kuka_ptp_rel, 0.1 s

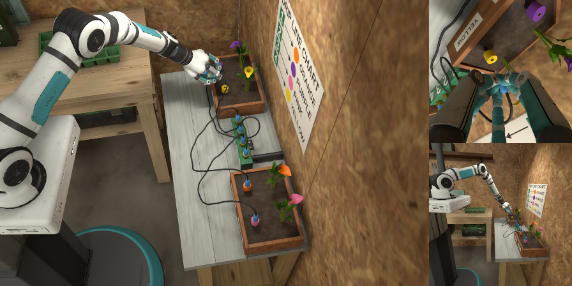R joints -58 63 76 -73 30 119, 560 564 175, 65 12 -75, 76 -3 65, 13, tips 0 -11 145, 9 -3 144, 13 9 147, -14 9 147, -10 -3 144. Torso joints 872. Base. Camera 573 -483 1342, -1 54 -84, 100 0 -2

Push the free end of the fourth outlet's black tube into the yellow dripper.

PTP_REL {A1 -0.12, A2 1.87, A3 -1.03, A4 -4.26, A5 1.38, A6 2.03}
GRIP(0.0)
